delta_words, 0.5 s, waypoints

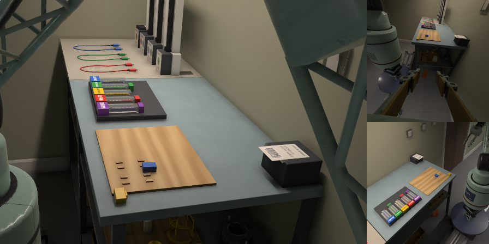R 152 457 338, -18 61 77, 97 0 23, 56. Base. Camera 1438, 4 41 91, 100 -9 0

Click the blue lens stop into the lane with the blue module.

R right 0 tipaway 0 B626544500
